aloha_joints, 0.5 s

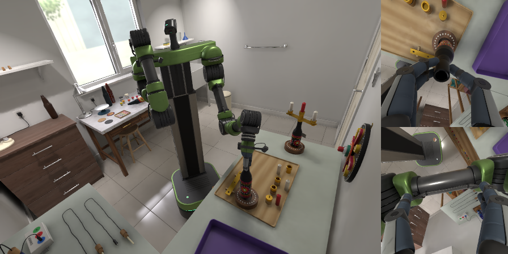R joints -5 78 127 -3 115 2, 275 -199 1382, 0 0 -100, 100 0 0, 126, tips 0 -75 146, 12 74 147, -12 74 147. L joints -5 36 97 21 -97 156, 667 132 1020, 0 0 -100, 79 -62 0, 16, tips 0 15 144, 12 -18 146, -12 -18 146. Torso joints 577. Base. Camera 1209 -219 1662, -83 17 -53, 28 95 -13
[-0.085, 0.634, 1.688, 0.364, -1.696, 2.723, 0.13, 0.000, 0.015, 0.144, 0.012, -0.018, 0.146, -0.012, -0.018, 0.146, -0.083, 1.369, 2.218, -0.059, 1.999, 0.039, 1.00, 0.000, -0.075, 0.146, 0.012, 0.074, 0.147, -0.012, 0.074, 0.147, 0.577, 0.000, 0.000, 0.000]

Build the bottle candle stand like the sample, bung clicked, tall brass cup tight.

[-0.087, 0.658, 1.633, 0.348, -1.701, 2.714, 0.02, 0.000, -0.005, 0.134, 0.012, 0.001, 0.139, -0.012, 0.001, 0.138, -0.083, 1.369, 2.218, -0.059, 1.999, 0.039, 1.00, 0.000, -0.075, 0.146, 0.012, 0.074, 0.147, -0.012, 0.074, 0.147, 0.577, 0.000, 0.000, 0.000]
